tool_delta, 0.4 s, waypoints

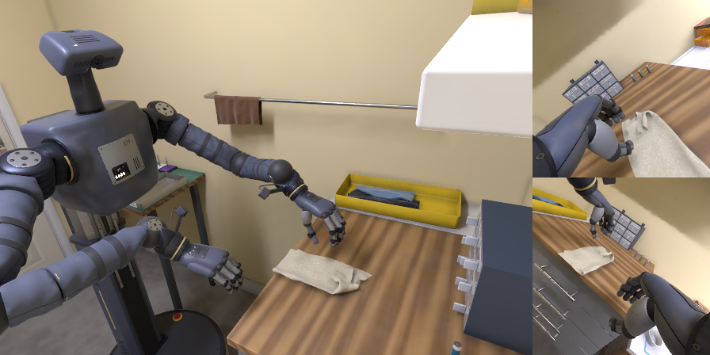R -143 569 598, 28 96 7, 93 -26 -26, 41, tips 15 19 124, 21 75 125, 4 75 125, -12 76 122, -27 78 109. L 112 534 685, 18 95 -25, -74 30 60, 43, tips 15 -18 124, 21 -76 125, 4 -76 125, -13 -76 122, -27 -78 109. Base. Camera 768, -4 44 90, 100 8 0

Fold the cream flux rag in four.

R548526524492500493506t500498500i500502500m500502500r500502500l500502500 L492556495503505509505t500502500i500497500m500498500r500498500l500499500 B500500500
